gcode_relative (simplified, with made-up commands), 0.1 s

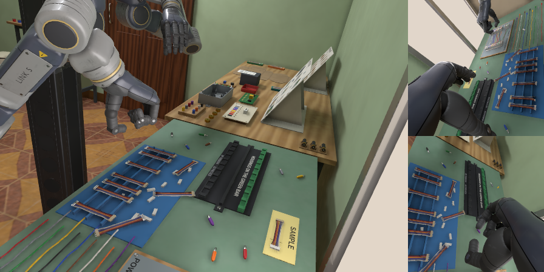R 273 -388 230, 0 0 -100, 62 79 0, 9, tips 17 29 106, 18 64 108, 6 43 74, -10 40 66, -22 39 60. L 251 38 319, 9 -24 -97, -33 91 -26, 96, tips 15 12 123, 21 -106 124, 4 -106 125, -13 -107 122, -28 -104 102. Base. Camera 437 -889 490, -4 90 -44, 99 10 12

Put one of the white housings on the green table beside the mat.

T1 G91 G1 X4.4 Y11.8 Z-15.2 A0.0 B0.1 C7.6 S3.7
T1 M100 (thumb) -1.0 -5.4 2.0
T1 M100 (index) -1.9 4.0 2.9
T1 M100 (middle) 0.0 1.0 2.0
T1 M100 (ring) 0.0 0.0 2.0
T1 M100 (little) 0.0 0.0 2.0
